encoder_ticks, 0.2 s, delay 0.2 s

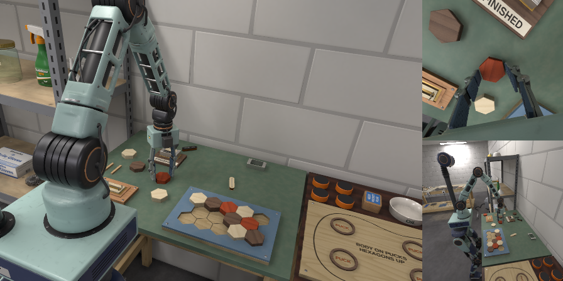R joints -7 32 -5 120 6 29 -52, 443 14 22, -1 0 -100, 76 -65 -1, 57. Torso joints 405. Base. Camera -383 -426 657, 84 27 -47, 35 -93 8
1974,2414,1987,3411,2115,2375,1451,57,405,0,0,2048

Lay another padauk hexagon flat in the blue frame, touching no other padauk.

1975,2412,1987,3411,2114,2378,1451,43,405,0,0,2048
